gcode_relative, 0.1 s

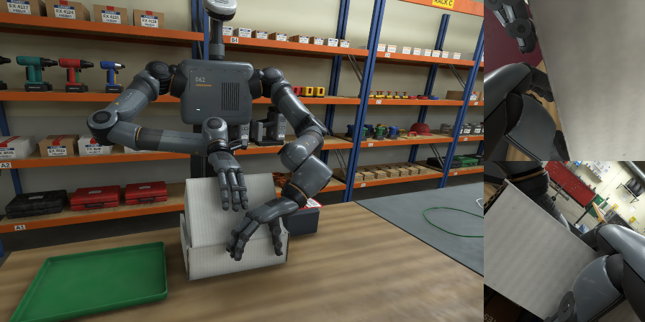R 565 -11 143, 32 2 -95, 94 10 32, 96, tips 17 -12 122, 29 106 124, 6 107 125, -18 107 121. L 670 27 69, 23 -20 -95, -13 96 -23, 96, tips 17 13 122, 29 -107 123, 6 -107 125, -18 -107 121. Base. Camera 1167 -127 439, -93 21 -29, 21 98 4

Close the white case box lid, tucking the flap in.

T1 G91 G1 X-9.0 Y-0.8 Z5.4 A-0.1 B-0.2 C0.2 S96.0
